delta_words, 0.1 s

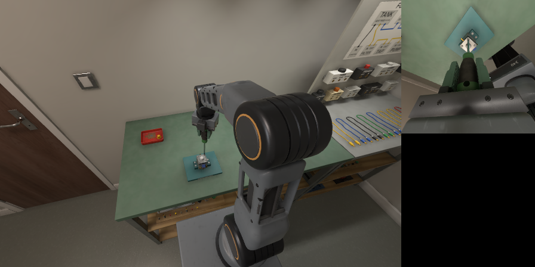R 19 479 451, 1 100 0, 93 -1 -38, 31. Base. Head -15 47. Camera 714, 0 73 68, 100 0 0

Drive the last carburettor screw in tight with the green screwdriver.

R left 1 ccw 30 tipleft 1 close 8
